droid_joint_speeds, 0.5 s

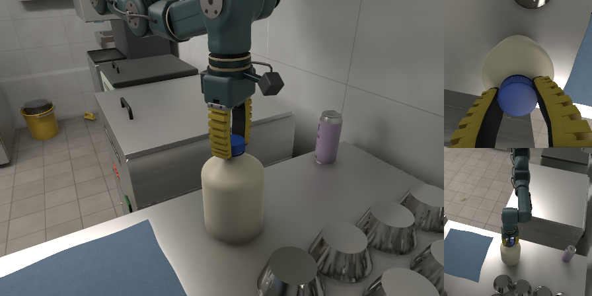R joints -20 18 46 40 0 -104 168, 486 111 177, 0 0 -100, 52 -85 0, 38. Torso joints 453. Base. Camera 903 -94 439, -79 36 -49, 43 90 -3

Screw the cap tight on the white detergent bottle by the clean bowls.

[0.00, 0.00, 0.00, 0.00, 0.00, 0.00, -0.05, 0.39, 0.001, 0.000, 0.000, 0.000]
